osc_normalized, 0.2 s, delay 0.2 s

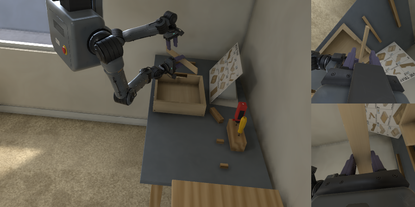R 673 -48 225, 99 0 17, 17 2 -98, 44. L 661 55 278, 22 0 -98, 98 0 22, 43. Base. Camera -529 -1327 1192, 49 62 -61, 82 -57 8

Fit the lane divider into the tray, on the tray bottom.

[0.000, 0.000, 0.000, 0.000, 0.000, 0.000, 0.28, 0.000, 0.000, 0.000, 0.000, 0.000, 0.000, 0.08, 0.000, 0.000, 0.000]
